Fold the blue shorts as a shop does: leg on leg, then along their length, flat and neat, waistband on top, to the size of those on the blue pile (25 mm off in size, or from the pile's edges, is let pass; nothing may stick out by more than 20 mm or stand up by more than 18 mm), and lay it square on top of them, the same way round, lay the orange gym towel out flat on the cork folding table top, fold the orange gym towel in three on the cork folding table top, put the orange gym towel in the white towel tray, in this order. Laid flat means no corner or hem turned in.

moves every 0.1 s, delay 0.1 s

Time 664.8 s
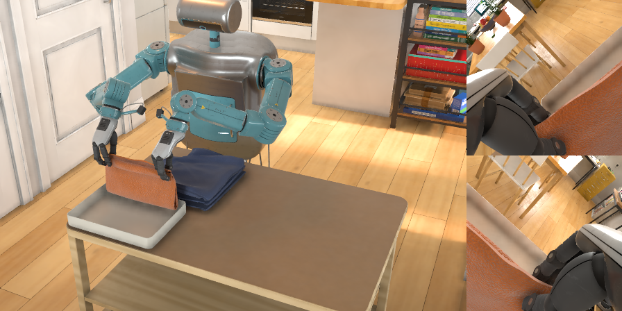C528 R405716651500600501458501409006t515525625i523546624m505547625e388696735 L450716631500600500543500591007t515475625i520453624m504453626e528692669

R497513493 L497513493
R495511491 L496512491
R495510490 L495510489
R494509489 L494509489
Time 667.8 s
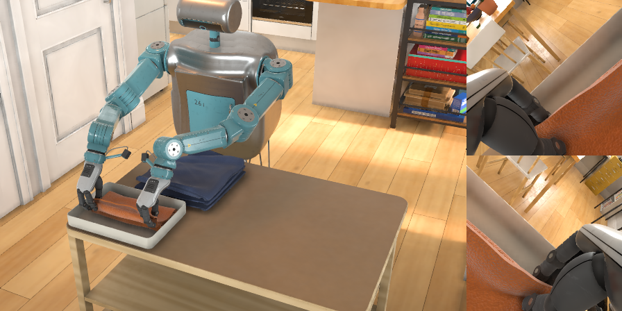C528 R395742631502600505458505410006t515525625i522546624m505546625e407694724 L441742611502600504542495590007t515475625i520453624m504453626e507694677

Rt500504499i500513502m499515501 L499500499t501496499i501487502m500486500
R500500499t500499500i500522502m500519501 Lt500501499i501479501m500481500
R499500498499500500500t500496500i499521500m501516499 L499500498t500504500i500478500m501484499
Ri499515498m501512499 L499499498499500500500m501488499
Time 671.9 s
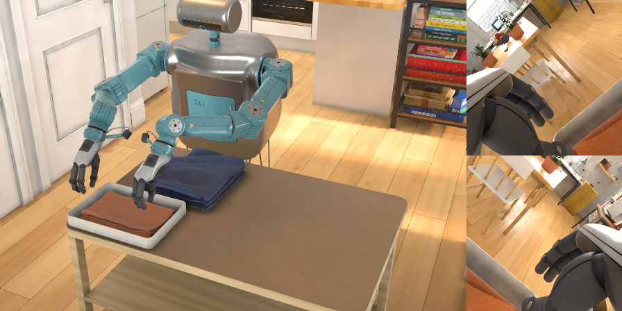C528 R394722628494599488458486410032t515523624i521571625m504570625e397688727 L439722607494599488542513590032t515477624i521430625m504430626e514689673

R500497501499500499500t500497500i500503500m500503500 L501497501500500501500t500503500i500497500m500497500
R500494503t500491500i500508500m500509500 L502494502t500508500i500491500m500491500
R500490505500500499500t500486500i500513500m500514500 L503490503500500501500t500513500i500486500m500486500
R501486507499499498500t500483500i500516500m500516500 L504486504501500502500t500516500i500484500m500484500
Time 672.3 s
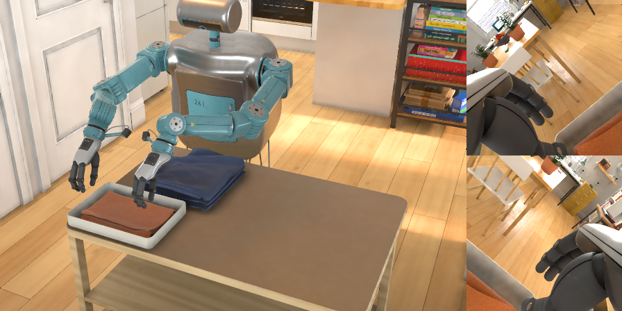C528 R394721628495599487458486410039t515520624i521574625m504574626e396688728 L440720608494599488542514590039t515480624i521426625m504426626e515689672

R501482509499499498500t500484500i500516500m500515500 L506483505501500503500t500516500i500484500m500485500
R500481512499500497500 L508481507501501503500
R501479513499500497500 L509479507501501502500t500506500
R500479514499499497500 L510479508502501502500
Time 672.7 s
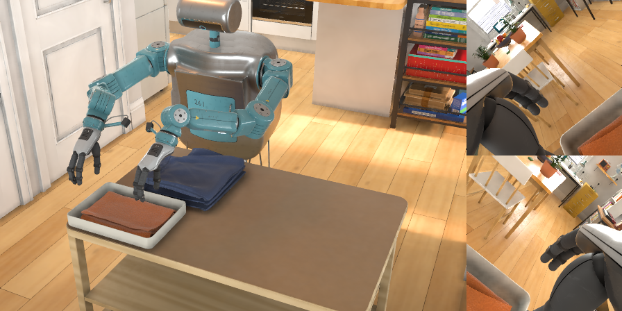C528 R394712633498599485458486410078t515500625i521594625m504593626e390687731 L443713610490599489542514590078t515499624i521406625m504407626e521688670

R500480514499499497500 L511481509502501503500
R500481515499499497500 L512482509502501503500
R500482516499498498500 L512483509501502502500
R499483517500497498500e486494511 L513482509501503501500
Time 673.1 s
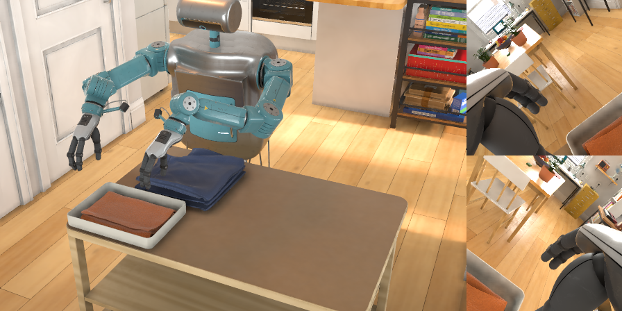C528 R395705638502599484458486410080t515499624i521594625m504594626e385686734 L446705614486599491543514589080t515501624i521406625m504406626e526687669

R499484518500497498500 L514483510501503501500e518494497
R499485518500497498500 L516484510501503501500
R498486518500497499500 L516486511501503501500
R498486518500497499500 L516487511501503501500
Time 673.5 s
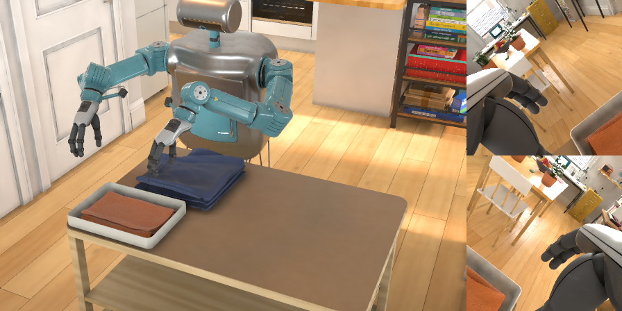C528 R394697646506598483462486408080t515499624i521594625m504594626e378684740 L453697618483598493546514587080t515501624i521406625m504406626e535685668

R498488517500498498500 L515488509501502501500
R498491515500498498500 L513491507501502501500
R498494511500498499500 L509493506
R499496507 L507496504501501500500
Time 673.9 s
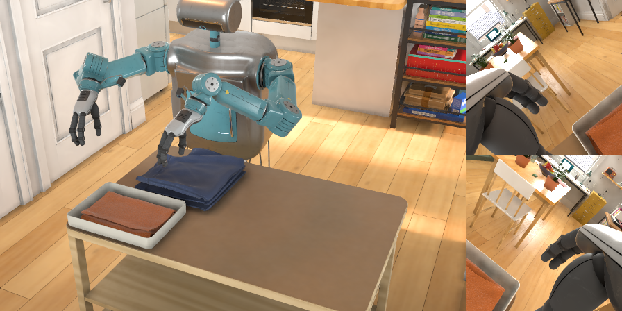C528 R393692653508598482465486407080t515499624i521594625m504594626e374684745 L459693622481598494549514586080t515501624i521406625m504406626e540685667

R500498504
hold
L500500500
hold
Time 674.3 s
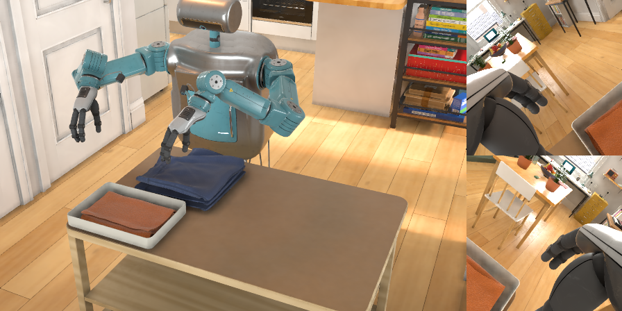C528 R393692655508598483466486407080t515499624i521594625m504594626e374684745 L460692623482598495550514586080t515501624i521406625m504406626e541685667

hold
B494500500
B484501500
B473501500
B462500500
